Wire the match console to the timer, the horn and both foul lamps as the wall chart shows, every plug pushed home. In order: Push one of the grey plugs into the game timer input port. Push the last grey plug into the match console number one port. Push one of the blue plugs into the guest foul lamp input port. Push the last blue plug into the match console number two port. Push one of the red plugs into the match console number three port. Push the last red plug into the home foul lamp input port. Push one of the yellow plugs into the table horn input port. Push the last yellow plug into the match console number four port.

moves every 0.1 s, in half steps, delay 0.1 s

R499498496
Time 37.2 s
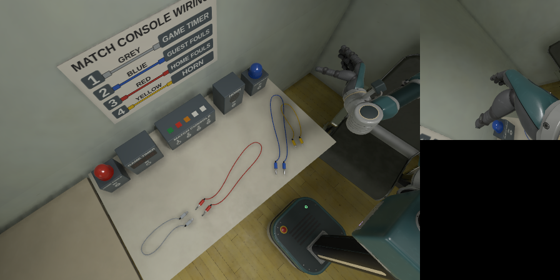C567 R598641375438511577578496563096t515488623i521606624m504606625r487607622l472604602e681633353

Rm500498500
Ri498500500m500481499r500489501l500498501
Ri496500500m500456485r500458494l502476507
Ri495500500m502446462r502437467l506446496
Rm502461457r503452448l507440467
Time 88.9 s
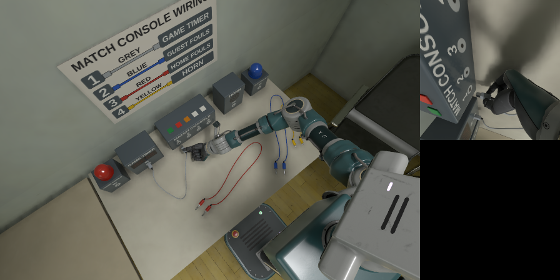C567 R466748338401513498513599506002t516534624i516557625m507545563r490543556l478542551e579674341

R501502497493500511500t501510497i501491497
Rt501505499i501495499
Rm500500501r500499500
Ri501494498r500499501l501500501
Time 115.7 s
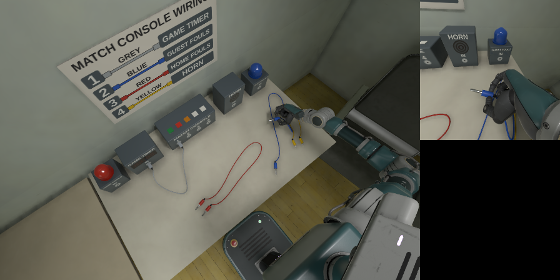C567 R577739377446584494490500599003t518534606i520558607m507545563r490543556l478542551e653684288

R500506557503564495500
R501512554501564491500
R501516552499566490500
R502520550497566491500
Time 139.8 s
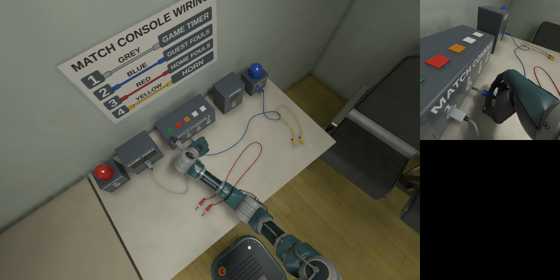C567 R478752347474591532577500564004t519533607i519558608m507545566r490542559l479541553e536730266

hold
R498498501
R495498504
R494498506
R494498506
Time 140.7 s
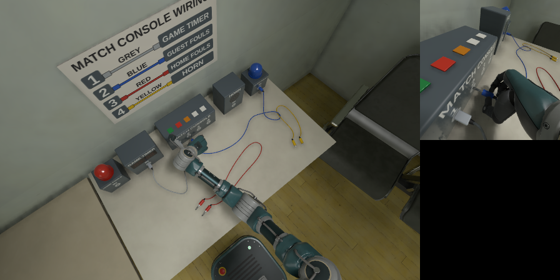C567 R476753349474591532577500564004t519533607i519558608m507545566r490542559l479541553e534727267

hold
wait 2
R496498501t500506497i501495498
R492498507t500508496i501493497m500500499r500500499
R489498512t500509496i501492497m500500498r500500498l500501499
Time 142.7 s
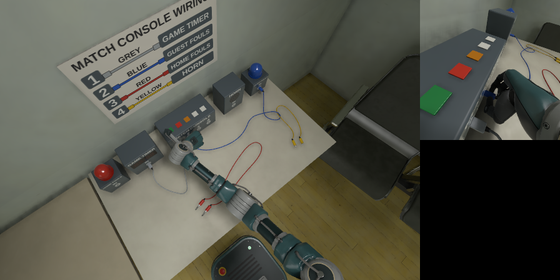C567 R471752355474591532577500563002t516534605i518558608m507545563r490543556l478542551e527718270

R508498491i500501500
R506496492t499498500i499502500
R505492490t500498500i500502499
R507482489t499497501i500502500
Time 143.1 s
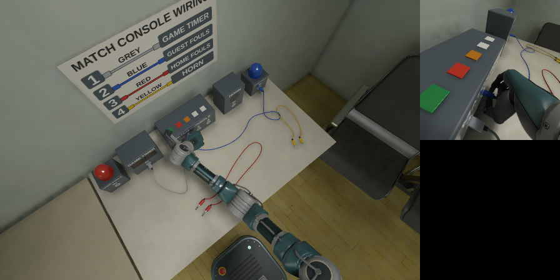C567 R472752355474591532577500564005t516532606i518560608m507545563r490543556l478542551e529721270

R508470487t500494500i499507500m500499504r500498503l500500502
R511460484503500501500t500496500m500500506r500498506l500499503
R518446473505502503500t501498500m500500506r500498506l501497504
R526436464508504506500m500500506r500500502l501498505
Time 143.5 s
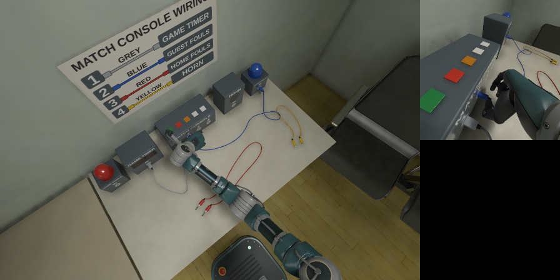C567 R474746352474591533577499564014t516527606i517567608m507544568r490541560l478541554e531723269

R528436459512504511500m500499505r500500502l500500503e529530492
R527446461515506512500r500500502l500500503e529528492
R523458467512506511500r500499503
R515470474509504508500r500500502
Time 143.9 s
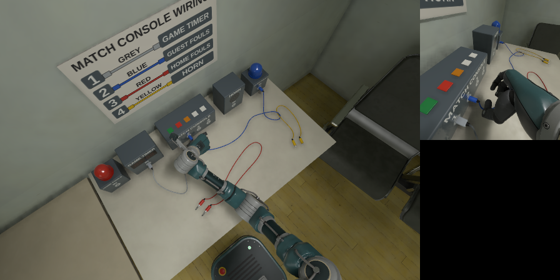C567 R480733344468585542580500561013t517527606i517567608m507543574r490540564l478539559e537730267

R508484487r500500502
hold
hold
hold
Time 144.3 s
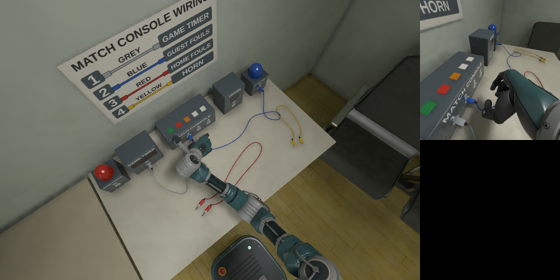C567 R481731343467584543580500560013t517527606i517567608m507543574r490540566l478539559e538731266

R499498496l500500501
hold
hold
R501498496
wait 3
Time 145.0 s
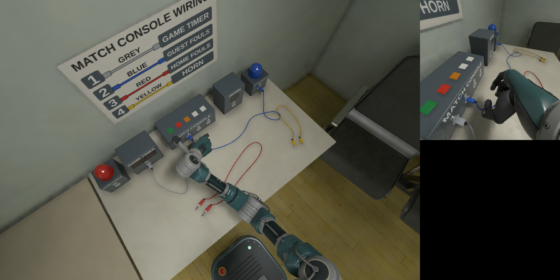C567 R481731343467584543580500560013t517527606i517567608m507543574r490540566l478539560e538731266

R499498498
R500494500504498499500
R500482506509492495500
R501466516515484489500
R502446525523476482500
R503430528533468472500
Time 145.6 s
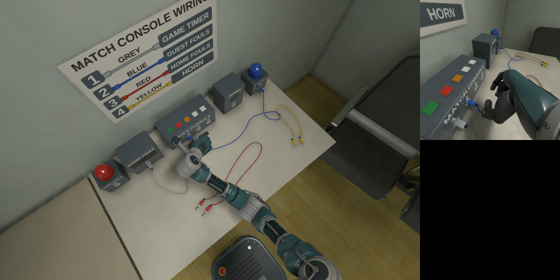C567 R481728345468583546577494564013t517527606i517567608m507543574r490540566l478539560e540731268

R503416528540462463500
R500404525547456453500
R497400518553452442500e570470553
R496400506559450430500e582464555
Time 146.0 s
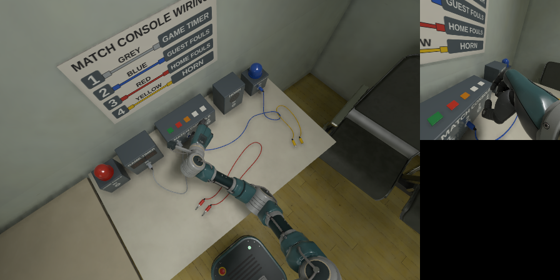C567 R482712351474576560553459575013t517527606i517567608m507543574r490540566l478539560e548728275

R492406490562450420500e589460553
R491418473567450410500e595456546
R491436461569454403500e602450542
R496458449571458398500e609444535
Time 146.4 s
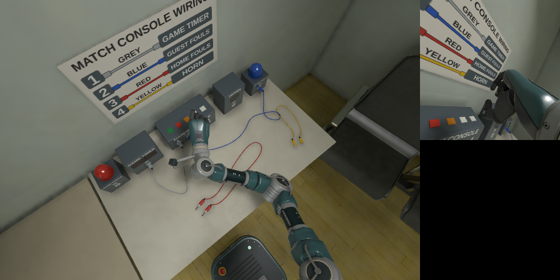C567 R481692351487556582494417556013t517527606i517567608m507543574r490540566l478539560e565720286

R499484439573460396500e610442527
R506508430573462396500e613438517
R515530425571464398500e612436507
R525546424567466404500e609436497
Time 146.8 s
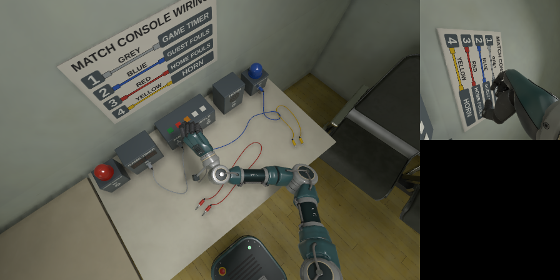C567 R481687341489517598426432504013t517527606i517567608m507543574r490540566l478539560e587708292

R535558423563466411500e604436489
R544566422558468420500
R549568425552468428500
R552566428544470437500
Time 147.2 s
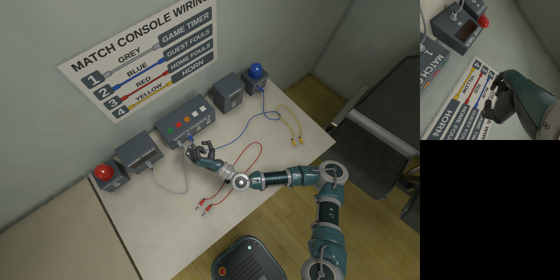C567 R487696326468485594406495467013t517527607i517567608m507543574r490540566l478539560e607696290

R551558432539470447500
R548550435532474458500
R540540444525478466500
R532532456517482475500
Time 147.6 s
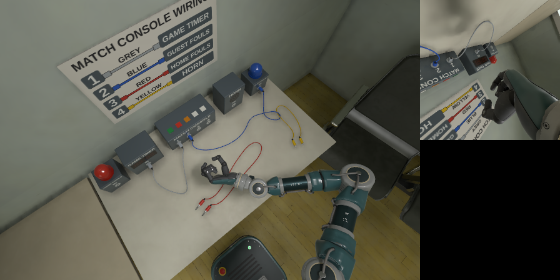C567 R496708312443477579421541455013t517527607i517567608m507543574r490540566l478539560e622688284

R523520467511486482500
R515512480507492489500
R505502490
hold
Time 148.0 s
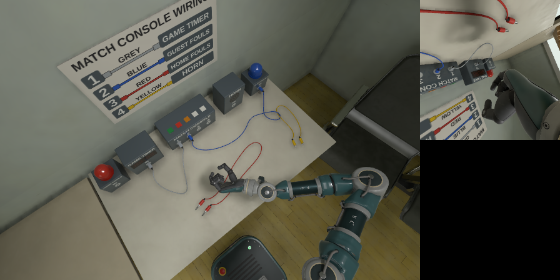C567 R501713305433478571432555452013t517527607i517567608m507543574r490540566l478539560e627684280

hold
hold
hold
R496494493508496497500
R491490486520490496500
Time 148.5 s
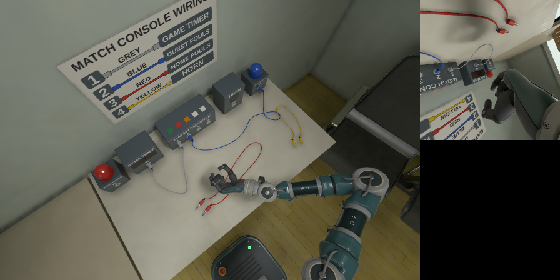C567 R501713304432478570433557453013t517527607i517567608m507543574r490540566l478539560e627684280

R484486476534482493500
R479482467550474492500e496494506
R475480456564466489500
R475484445578460487500
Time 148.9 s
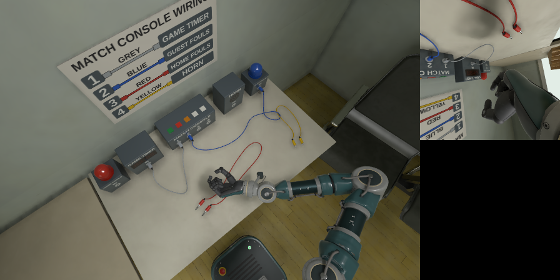C567 R498710299422465552442571461013t517527607i517567608m507543574r490540566l478539560e627684281

R476490434590456485500
R478500427600452484500
R481512424609450485500
R488524426615446485500
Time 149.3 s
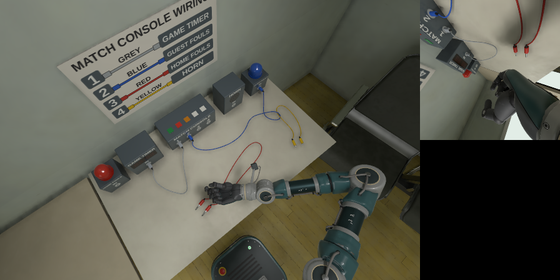C567 R493709284410457499457590498013t517527607i517567608m507543574r490540566l478539560e625683282

R496540432619444484500
R504552442620444481500e489494510
R510562454618446482500e483490512
R515564474616446482500
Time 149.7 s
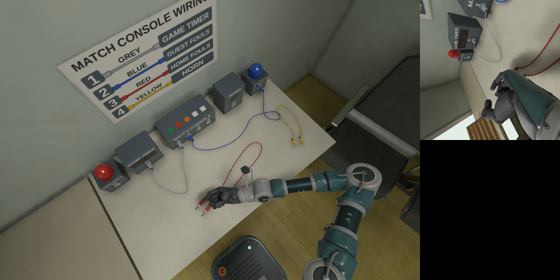C567 R494719270419494442457573553013t517527607i517567608m507543574r490540566l478539560e623684284

R520566489610448482500
R521562506602452483500
R520556516592458484500
R519546525579464484500
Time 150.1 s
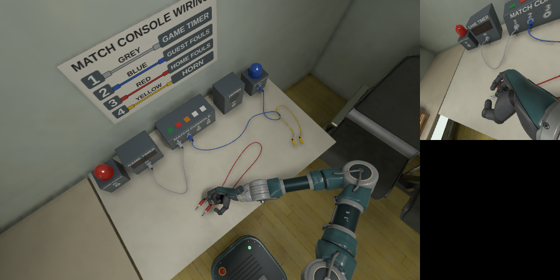C567 R498735269444551435439528574013t517527607i517567608m507543574r490540566l478539560e620682286

R515534527565470487500
R513524525551478489500
R508516518537484492500
R505508509522492495500
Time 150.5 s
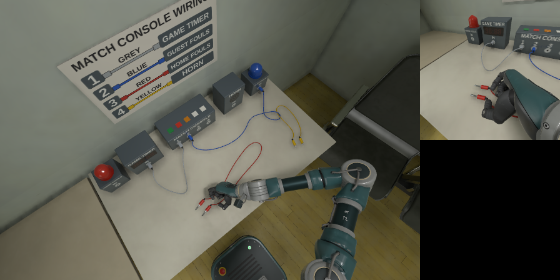C567 R502742276461580454427503568013t517527607i517567608m507543574r490540566l478539560e619682287

R501502502
hold
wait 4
R501502497
hold
